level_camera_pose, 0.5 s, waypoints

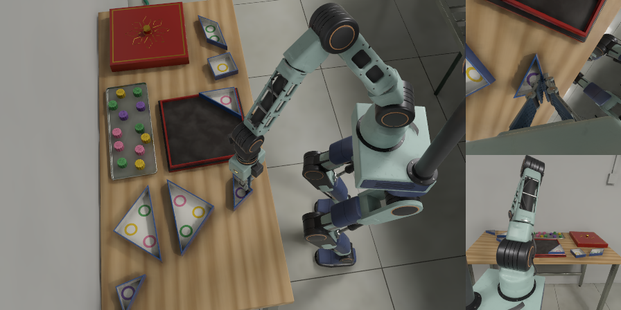R 32 1345 639, 0 100 -1, 68 0 73, 3. Base. Camera 1378, -1 88 48, 100 1 0
R508836410500600499568500573003 B500500500

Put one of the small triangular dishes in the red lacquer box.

R507824411500600499574500568000
